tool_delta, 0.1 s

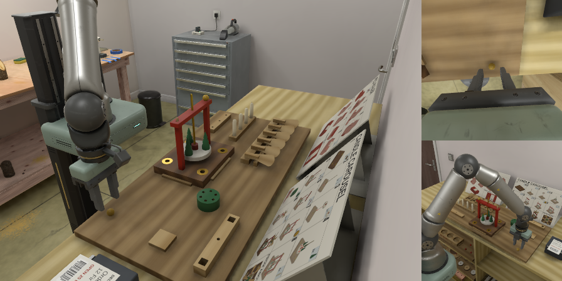R -247 469 577, 1 100 2, -48 3 -88, 38. Base. Camera 1381, -1 48 88, 100 1 0

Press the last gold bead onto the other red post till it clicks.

R501500516 B500500500
